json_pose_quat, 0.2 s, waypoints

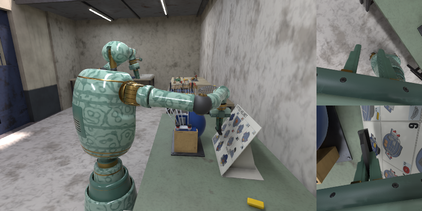R 544 -414 917, 1 0 -100, 74 -68 0, 4. L 466 355 1170, 25 -3 -97, -12 -99 0, 33. Base. Camera -361 -979 1327, 60 76 -26, 78 -62 -2
{"right": {"position": [0.544, -0.414, 0.917], "rotation": [0.000, -0.916, -0.402, -0.003], "gripper": 0.004}, "left": {"position": [0.466, 0.355, 1.170], "rotation": [0.010, 0.990, -0.061, 0.126], "gripper": 0.033}, "base": [0.000, 0.000, 0.000]}

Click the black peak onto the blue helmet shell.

{"right": {"gripper": 0.000}}
